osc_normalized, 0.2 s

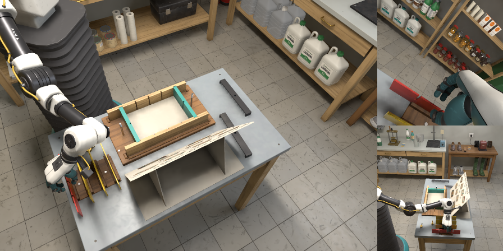R 420 -617 78, 0 0 -100, -70 -71 0, 23, tips 15 28 124, 24 66 125, 6 67 125, -10 40 66, -21 40 59. Base. Camera 878 -853 970, -12 55 -83, 96 27 4

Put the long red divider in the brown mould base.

[0.002, 0.000, -0.107, 0.002, 0.012, 0.000, 0.62, 0.000, 0.008, -0.007, 0.005, -0.006, -0.006, 0.000, -0.008, -0.006, 0.000, -0.006, 0.006, 0.000, 0.000, 0.000, 0.000, 0.000, 0.000]
